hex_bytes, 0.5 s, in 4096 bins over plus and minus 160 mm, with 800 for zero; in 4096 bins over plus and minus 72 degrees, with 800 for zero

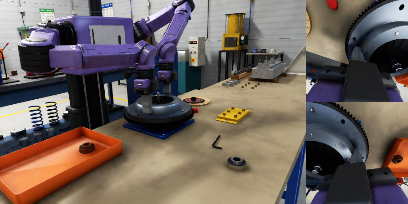R -34 263 804, 0 100 -1, -43 -1 -90, 0. L 54 263 993, 0 100 1, -42 1 -91, 0. Base. Camera 361, -1 28 96, 100 5 0

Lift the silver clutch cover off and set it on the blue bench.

7FB7F8765800800800FFF7FE811766800800800FFF800800800
